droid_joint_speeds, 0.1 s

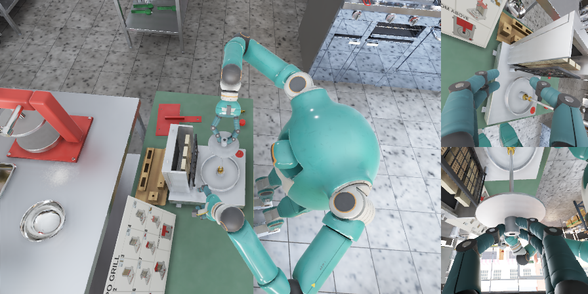R joints 69 77 -30 133 107 -65 -93, 362 -93 382, 16 66 -74, -97 23 -1, 15, tips 0 -22 145, 12 9 146, -12 11 146. L joints 56 52 -31 118 -108 74 -26, 484 84 258, 33 -55 -77, -8 -83 55, 51, tips 0 34 146, 12 -33 147, -12 -33 147. Torso joints 468. Base. Camera 508 355 1174, -13 -46 -88, -98 18 5

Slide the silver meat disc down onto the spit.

[0.14, -0.12, -0.15, -0.10, 0.03, -0.23, 0.08, 0.99, 0.000, 0.000, 0.000, 0.000, 0.000, 0.000, 0.000, 0.000, 0.000, 0.00, 0.00, 0.00, 0.00, 0.00, 0.00, 0.00, 0.60, 0.000, 0.000, 0.000, 0.000, 0.000, 0.000, 0.000, 0.000, 0.000, 0.000, 0.000, 0.000, 0.00]
